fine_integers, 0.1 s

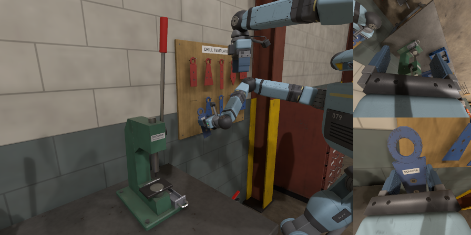R 716 -310 293, 61 -79 -11, -75 -61 25, 59. L 587 27 580, 0 0 -100, 0 100 0, 94. Camera 764 792 554, 11 -97 -21, -99 -10 -4
71574,-30953,29345,18087,-6190,14337,5949,58735,2745,57968,21,-31409,13,9400

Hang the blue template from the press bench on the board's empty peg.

70948,-35795,31755,17045,-7532,15350,4951,58665,2769,58016,21,-31417,12,9400
